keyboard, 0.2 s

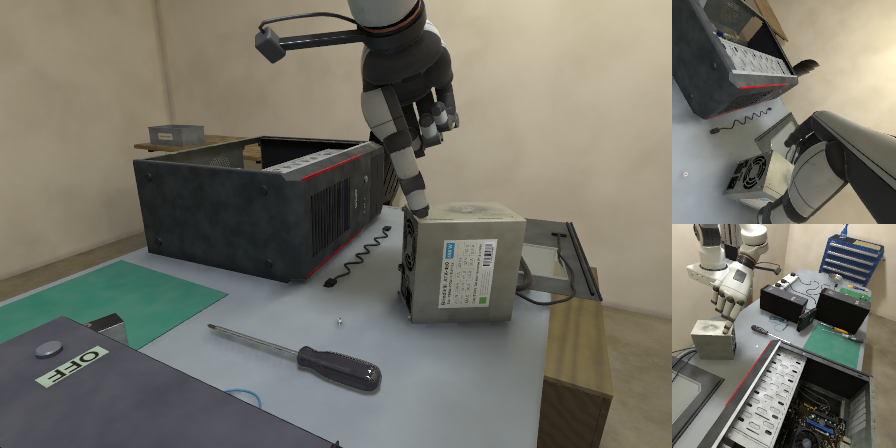R 100 122 512, 31 95 2, 10 -5 99, 80, tips 22 -3 177, 22 133 180, 9 62 105, -14 57 94, -30 56 84. Camera 314, 0 33 95, 100 1 0

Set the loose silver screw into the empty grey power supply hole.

> a26 f6 s4 i1 e7 j2 x7 thumb 0 2 0 index 0 -4 0
